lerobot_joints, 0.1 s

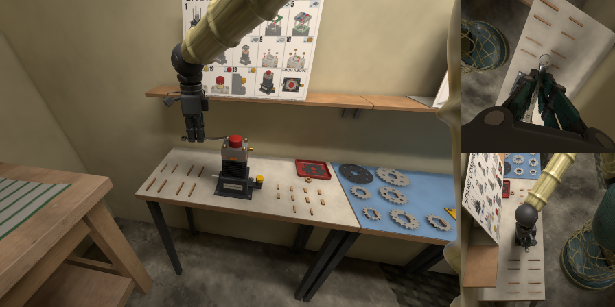R joints 151 -2 40 94 -18 -63 135, 663 130 217, -1 1 -100, 100 1 -1, 12. Torso joints 443. Camera 137 1 509, 82 2 -57, 2 -100 0
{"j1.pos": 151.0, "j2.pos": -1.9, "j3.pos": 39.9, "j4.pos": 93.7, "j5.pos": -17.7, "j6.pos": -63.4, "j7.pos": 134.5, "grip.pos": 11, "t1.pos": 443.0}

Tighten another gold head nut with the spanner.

{"j1.pos": 151.1, "j2.pos": -3.0, "j3.pos": 38.4, "j4.pos": 92.5, "j5.pos": -16.8, "j6.pos": -62.8, "j7.pos": 137.5, "grip.pos": 0, "t1.pos": 443.0}
